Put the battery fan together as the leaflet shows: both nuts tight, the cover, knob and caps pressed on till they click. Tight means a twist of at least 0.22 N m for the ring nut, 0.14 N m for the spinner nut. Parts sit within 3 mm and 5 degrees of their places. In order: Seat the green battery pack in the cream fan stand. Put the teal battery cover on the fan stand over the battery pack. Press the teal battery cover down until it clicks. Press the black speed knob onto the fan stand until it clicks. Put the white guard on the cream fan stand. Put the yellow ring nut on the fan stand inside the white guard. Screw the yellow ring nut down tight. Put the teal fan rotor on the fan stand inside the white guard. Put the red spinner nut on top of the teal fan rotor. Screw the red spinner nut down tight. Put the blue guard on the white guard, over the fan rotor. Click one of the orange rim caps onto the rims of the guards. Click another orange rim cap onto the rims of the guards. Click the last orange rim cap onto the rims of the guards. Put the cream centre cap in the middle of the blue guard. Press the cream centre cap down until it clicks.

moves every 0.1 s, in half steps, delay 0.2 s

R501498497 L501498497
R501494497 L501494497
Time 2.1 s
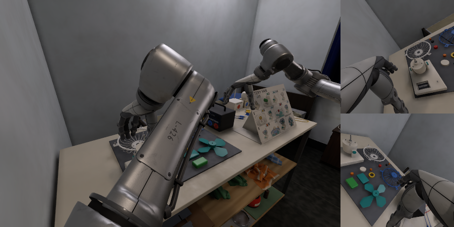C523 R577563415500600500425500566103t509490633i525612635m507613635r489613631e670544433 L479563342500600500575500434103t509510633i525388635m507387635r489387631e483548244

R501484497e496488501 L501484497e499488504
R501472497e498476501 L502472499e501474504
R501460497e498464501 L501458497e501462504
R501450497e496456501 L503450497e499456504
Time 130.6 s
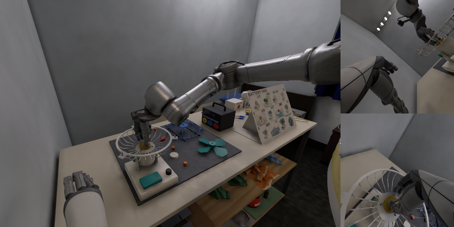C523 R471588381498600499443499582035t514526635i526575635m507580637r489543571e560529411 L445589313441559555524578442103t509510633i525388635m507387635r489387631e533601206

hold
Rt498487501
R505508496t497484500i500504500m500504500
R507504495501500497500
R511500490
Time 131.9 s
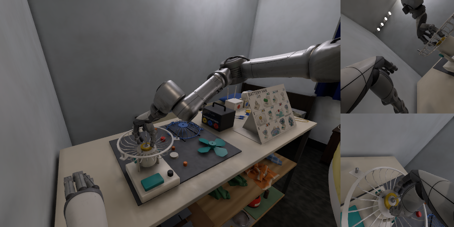C523 R473588378501600501411500545041t514521634i525578636m506579635r489543571e569524417 L445589313440559555524578442103t509510633i525388635m507387635r489387631e533601206

R500498500498418501500t501508499i500496499m500498499
R500498500496430501500t500507498m500498499r500500498e473410490 Le497498503
R503498501498434501500t500507498i500494499m500497499
R501500502500440500500t500506499i500496499r500500498e463446479
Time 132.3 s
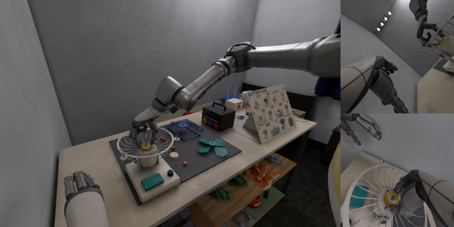C523 R473588378501600501403501475033t514525634i525575636m507575635r489543571e573510420 L445589313440559555524578442103t509510633i525388635m507387635r489387631e533601206

R500502500500444500500t500504500m500498500r500501498
R503502497499456498500t499496501i500501500m500502501r500500502
R508502497499478498500t499494501m500503501
Rt499495501i500502501
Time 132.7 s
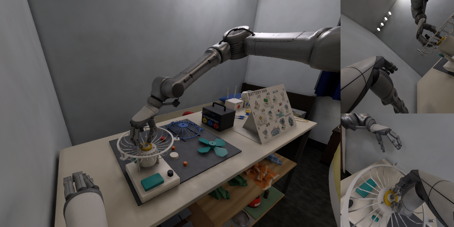C523 R472588378499600501424500435024t516532633i525573635m507572634r489544569e567499417 L445589312440559555524578442103t509510633i525388635m507387635r489387631e533601206

Rt500498501
R504502499
R502498499500500500500t500501500
hold
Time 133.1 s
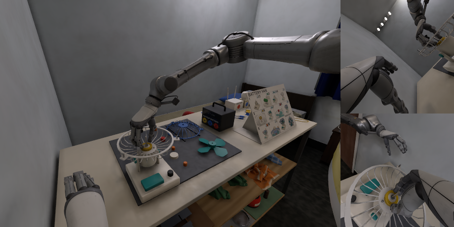C523 R473588378499600500430500428032t515526634i525574635m507574635r489543571e567502417 L445589313440559555524578442103t509510633i525388635m507387635r489387631e533601206

Ri501502500
hold
hold
R503494497
R505490496
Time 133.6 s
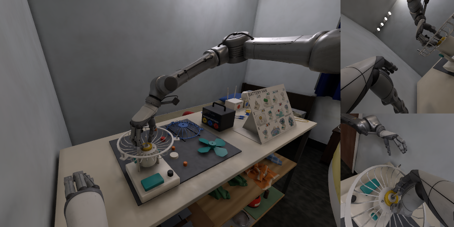C523 R473588378499600500430500428032t515527634i526575635m507574635r489543571e567502417 L445589313440559555524578442103t509510633i525388635m507387635r489387631e533601206

R506492494502500499500i500499500
R507498489
hold
R503504497
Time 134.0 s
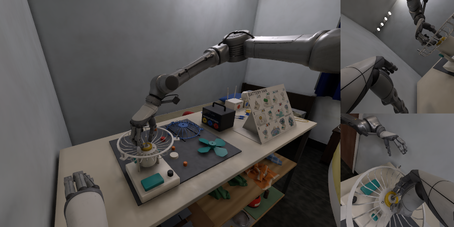C523 R474587377500600501430500428031t515527634i526575635m507574635r489543571e567501417 L445589313440559555524578442103t509510633i525388635m507387635r489387631e533601206

R502508499
R502512499
R502514499
R502518499
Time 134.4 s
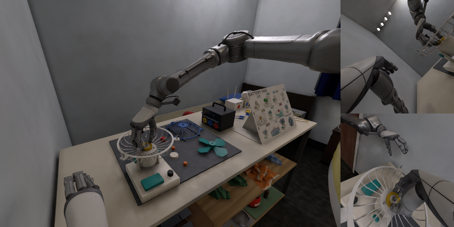C523 R474588376500600501430500428031t515527634i526575635m507575635r489543571e567502417 L445589313440559555524578442103t509510633i525388635m507387635r489387631e533601206

R502526499i499500500
R502532499
R504532499
R504532501i500499500
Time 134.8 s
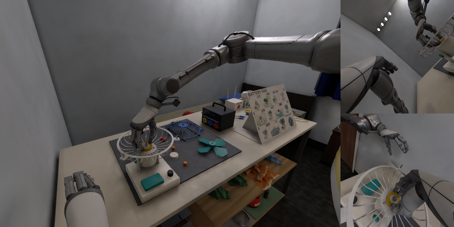C523 R474589376500600501430501428032t515527634i526575635m507575635r489543571e566503417 L445589312440559555524578442103t509510633i525388635m507387635r489387631e533601206

Ri500498500
hold
R504530499496502499500
R504530499496510501500t500501502i500497500m500499501e500504500
R504530501496520501500i500496500e497492499
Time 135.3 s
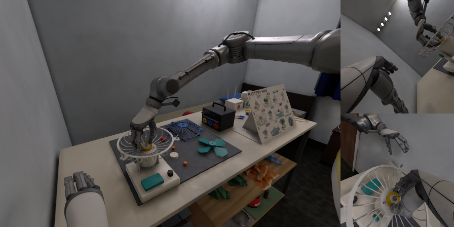C523 R474589376500600502430502429033t515526633i526576636m507575635r489543571e566503417 L445589312440559555524578442103t509510633i525388635m507387635r489387631e533601206

R505532502498532501500
R506532500496542501500i499496499
R508532497494546502500t500501501
R511534494494548502500m500500499
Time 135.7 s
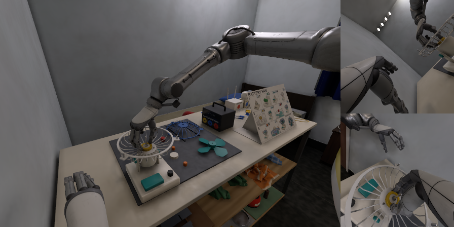C523 R473589377500600503421502439032t515527634i526576636m507575636r489543571e565497416 L445589312440559555524578442103t509510633i525388635m507387635r489387631e533601206

R509534497494550502500
R509534497495550504500i499497499
R509534495495542504500
R508534493497534503500t500498501
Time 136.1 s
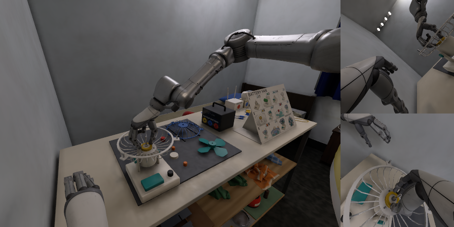C523 R473589377501600502405502469029t515529634i526574635m507574635r489543571e570503419 L445589313440559555524578442103t509510633i525388635m507387635r489387631e533601206

R506534492497520503500t499497501
R499500498500496500500
Rt499497501
Ri500499500
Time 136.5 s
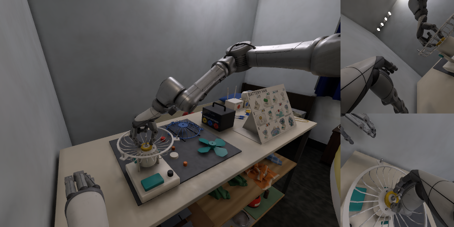C523 R473589378501600502400501492029t515529634i525573635m507574635r489543571e572512420 L445589313440559555524578442103t509510633i525388635m507387635r489387631e533601206

Rt500499500i501502501
hold
R504500499i500502500
R506490498497502503500t499494500i500505500m500504500
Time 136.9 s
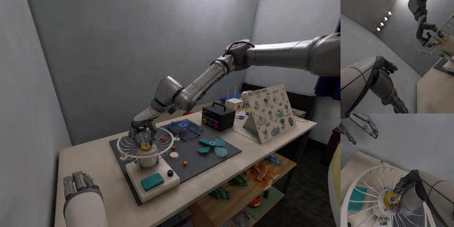C523 R473588377501600502401502487030t515527635i525572635m507574635r489543571e572510420 L445589313440559555524578442103t509510633i525388635m507387635r489387631e533601206

R507476495495502504500t499493500i500505500
R508446497t499495499
R506422498t500500499i500501500
R512422504500502500500e511438502
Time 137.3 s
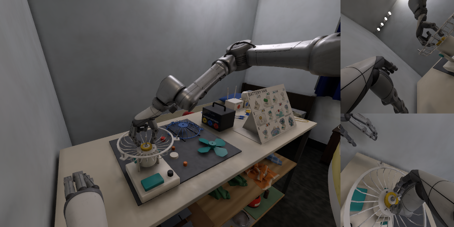C523 R473586377500600500401500488038t514523635i526578635m507578635r489543571e574510421 L445589313440559555524578442103t509510633i525388635m507387635r489387631e533601206

R522438509500506500500t500499500i500502500m500502500e524450507
R539466520500512500500t499496500i500505500m500505500e541474513
R557492529500518500500
R575512537500522500500m500503500
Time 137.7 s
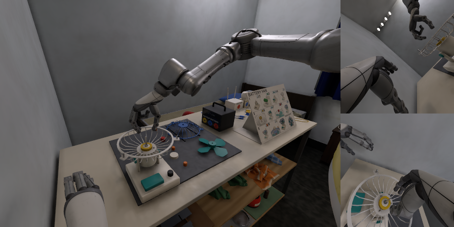C523 R477570379499600500400499492042t514522634i526580635m507580635r489543571e580498423 L445589313440559555524578442103t509510633i525388635m507387635r489387631e533601206

R587524543499526498500
R593530546499528498500
R593532546500530500500e587522512
R593532546500530500500
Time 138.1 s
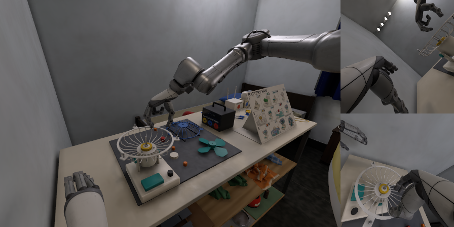C523 R491573386499600500400499507049t513518634i526583635m507584635r489543571e593501426 L445589313441559555524578442103t509510633i525388635m507387635r489387631e533601206

R593532548499528498500
R593530548499528498500
R593530546499530498500
R593530546499530498500e584502492
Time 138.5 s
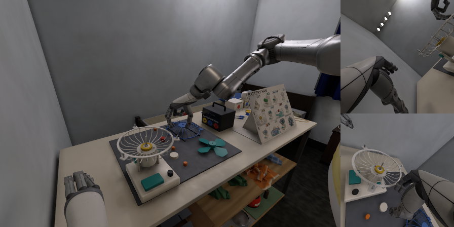C523 R510579396499600499404499528049t513518634i526583635m507584635r489543571e613505428 L445589313441559555524578442103t509510633i525388635m507387635r489387631e533602205

R593532546499528498500e583496488
R593530546502528499500e581496484
R593532546502530499500e574494480
R587538543499528498500e563496480
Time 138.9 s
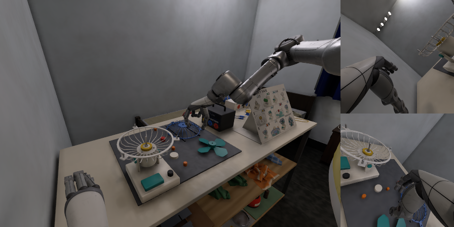C523 R530586407499600499412500548049t513518634i526583635m507584635r489543571e632506426 L445589313440559555524578442103t509510633i525388635m507387635r489387631e533601206

R577546539499524498500
R559560528500518500500
R541572520502514499500
R520566510
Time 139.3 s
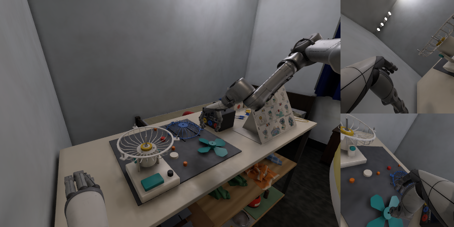C523 R549594417499600499424500565049t513518634i526583635m507584635r489543571e646506421 L445589313440559555524578442103t509510633i525388635m507387635r489387631e533601206

R507550502
R501526497500500500500
R501508496
hold
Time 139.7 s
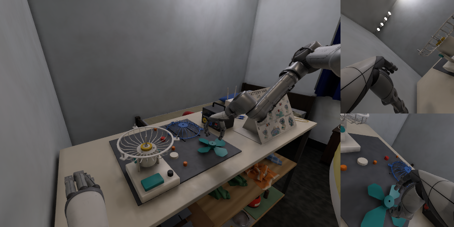C523 R554608420499600500428500569049t513518634i526584635m507584635r489543571e648514421 L445589313440559555524578442103t509510633i525388635m507387635r489387631e533601206

hold
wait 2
R499498496
R497498497
hold
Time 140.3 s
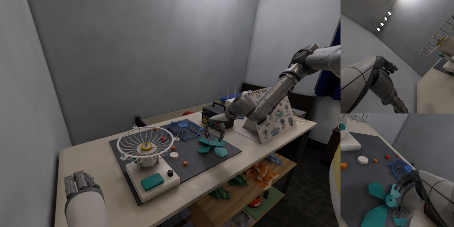C523 R554609420499600500428500569049t513518634i526584635m507584635r489543571e648515421 L445589313440559555524578442103t509510633i525388635m507387635r489387631e533601206

hold
hold
R497518499
R496538499e480526505
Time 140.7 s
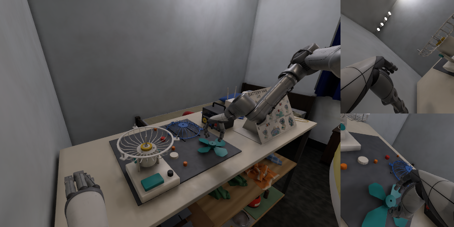C523 R554610420499600500428500569049t513518634i526584635m507584635r489543571e647515421 L445589313440559555524578442103t509510633i525388635m507387635r489387631e533601206

R498542501501500497500
R498530501
R501514497
R501502497
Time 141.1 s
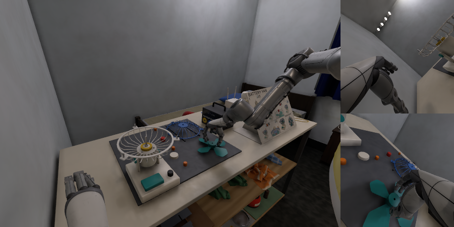C523 R553617420501600500428501569049t513518634i526584635m507584635r489543571e645519421 L445589313440559555524578442103t509510633i525388635m507387635r489387631e533601206

hold
Rt500502500i500498500m500498500
Rt501505500i500495500m500495500
Ri500495500
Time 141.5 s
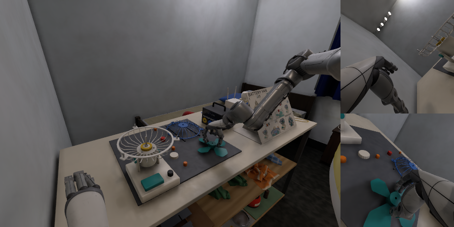C523 R553618420500600500428500569049t513518634i526583635m507584635r489543571e644521421 L445589313440559555524578442103t509510633i525388635m507387635r489387631e533601206

Rt501504500i500495500m500495500
Rt500503500i500495500m500495500
Rt500503500i500495500m500495500
Rt500503500i500495500m500495500
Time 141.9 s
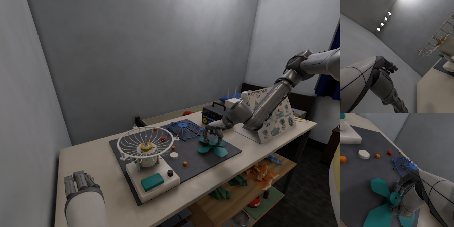C523 R553618420500600500428500569036t514524634i526576635m507576635r489543571e644521421 L445589313440559555524578442103t509510633i525388635m507387635r489387631e533601206

Rt500499500i500501500m500498500
Rt501510498i499495498m500496498r500500499
Rt502521495i499490498m500492497r500500497
R499494498t503529491i498486496m500488495
R495470504t502527492r500500497
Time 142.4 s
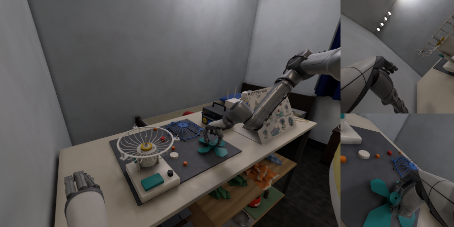C523 R553618420500600500428500569034t514524634i526574635m507574635r489543571e644521421 L445589313440559555524578442103t509510633i525388635m507387635r489387631e533601206

R491442512t502527492i498485496m499486495r500500497
R486416515t502527492r500500497
R483402517t502528492r500500497
R472396512t502528492m500487496r500501497
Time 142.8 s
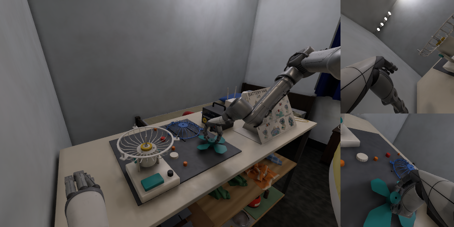C523 R552610422500600500428500570031t515526634i526573635m506573635r489543566e645514422 L445589313440559555524578442103t509510633i525388635m507387635r489387631e533601206

R463400503t502528491r500501497e487446505
R449410488t502528491m500487495r500501497e465458510
R436420474t502528492r500501498
R426436458t502528492r500501499
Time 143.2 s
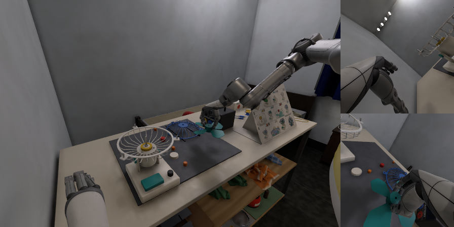C523 R547592424500600500428500569031t515526634i526573635m506573635r489544563e645504422 L445589313440559555524578442103t509510633i525388635m507387635r489387631e533601206

R420452448t502528492r500502499
R416464443t502528492
R415470441t502528491e400510518
R417472438t502528491e396504513
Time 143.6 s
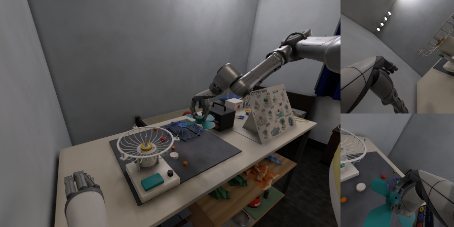C523 R531578417500600500428500569031t515526634i526573635m507573635r489546561e632502425 L445589313440559554524578442103t509510633i525388635m507387635r489387631e533601206

R417472438t502528491e391504504
R417472438t502528491e391506498
R417472438t502528491e394504493
R417472440501498502500t502528491e395496484
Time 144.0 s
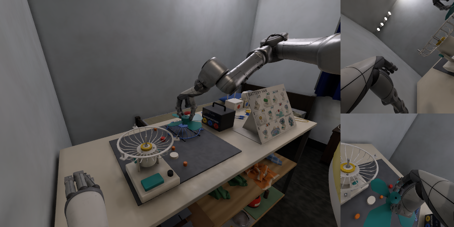C523 R513572404501600500428501570031t515526634i526573635m507573635r489547560e609503428 L445589313440559554524578442103t509510633i525388635m507387635r489387631e533601206

R417472438t502528492e398492481
R417472438t502528492
R419474439t502528491
R425478444t502528491
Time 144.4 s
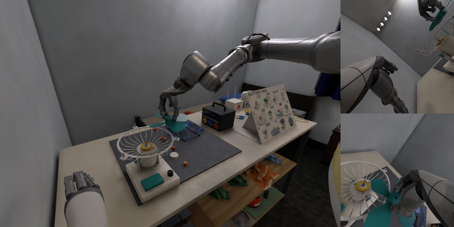C523 R495567392500600500428500569031t515526634i526573635m507573635r489547560e587503425 L445589313440559555524578442103t509510633i525388635m507387635r489387631e533601206

R431484450t502528491e422494464
R449504463t502528491
R468522475t502528491
R485534486t502528491
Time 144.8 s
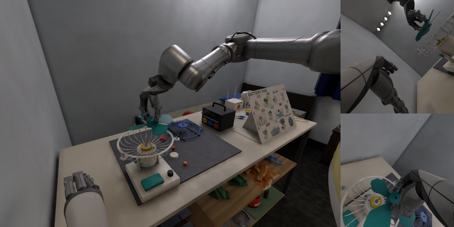C523 R477563379501600500428500569031t515526634i526573635m507573635r489547560e564502416 L445589313440559555524578442103t509510633i525388635m507387635r489387631e533602206

R496536495t502528491
R502522499t502528491
Rt502528491
Rt502528491
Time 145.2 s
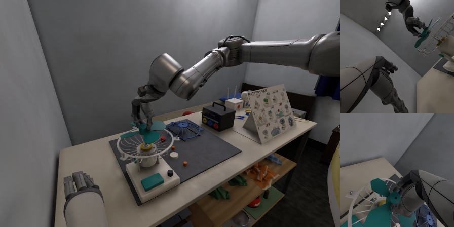C523 R473569376500600500428500569031t515526634i526573635m507573635r489547560e561507414 L445589313440559555524578442103t509510633i525388635m507387635r489387631e533602206

R504498499t502528491
Rt502528491
Rt502528491
R503498501t502528491
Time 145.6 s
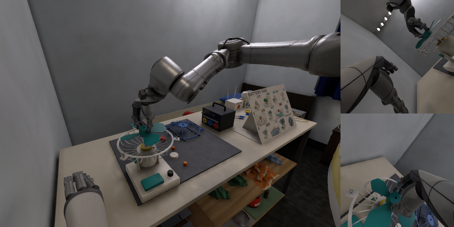C523 R473570376500600500428500569031t515526634i526573635m507573635r489547560e561507414 L445589313440559555524578442103t509510633i525388635m507387635r489387631e533602205

R505498502t502528491
Rt502528491
Rt501528491
Rt501528491
Rt501528491
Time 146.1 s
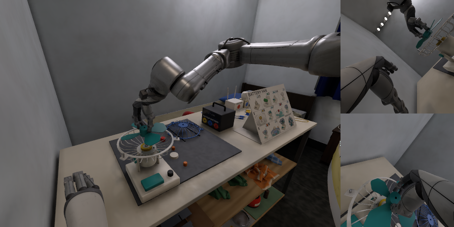C523 R474570376500600500428500569031t515526634i526573635m507573635r489547560e562507415 L445589313440559555524578442103t509510633i525388635m507387635r489387631e533602205

R502500499t501528491
R504504499498502501500t501528491
R503508497t501528491
R503508497t501528491
R504510499t501528491
R502510499t501528491
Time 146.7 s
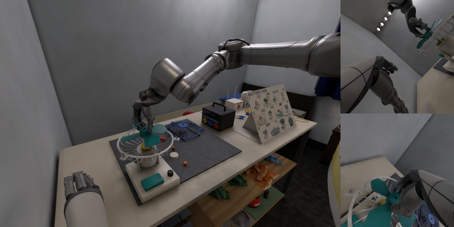C523 R474572376500600499428500570031t515526634i526573635m507573635r489547560e562509415 L445589313440559555524578442103t509510633i525388635m507387635r489387631e533602206

R502510499t501528491
R502510499t501528491
R504510499t501528491
R504508499t501528491
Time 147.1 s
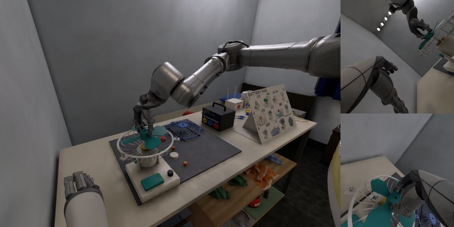C523 R474574376500600499428500570031t515526634i526573635m507573635r489547560e562510415 L445589313440559555524578442103t509510633i525388635m507387635r489387631e533602206

R502508499t501528491
R502510499t501528491
R502510499t501528491
R502510499t501528491e494502496
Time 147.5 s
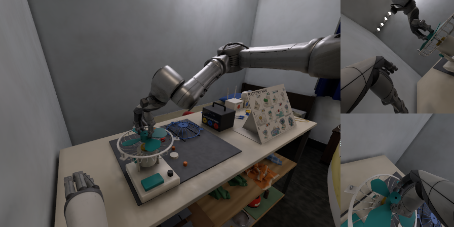C523 R474577376500600499428500570031t515526634i526573635m507573635r489547560e562512415 L445589313440559555524578442103t509510633i525388635m507387635r489387631e533602206

R504510499t501528491
R504510499t501528491
R502512499t501528491
R501510497t501527491
